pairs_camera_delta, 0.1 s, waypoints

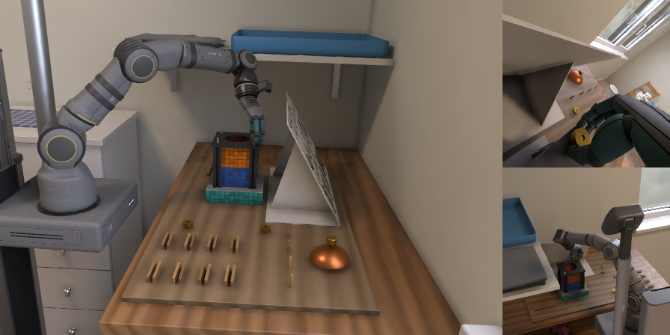R 11 -77 1241, -3 94 34, 26 33 -91, 23, tips 12 20 105, 20 55 105, 5 57 105. Base. Camera 1344, 3 -94 -34

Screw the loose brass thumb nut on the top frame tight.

position x=-1 y=+0 z=+0 rotation rx=+1.1 ry=-27.3 rz=-9.6 grip=+10 thumb thumb_x=+0 thumb_y=-5 thumb_z=+0 index index_x=+0 index_y=+6 index_z=+0 middle middle_x=+0 middle_y=+6 middle_z=+0 | base forward=+0 left=+0 turn_left=+0.0
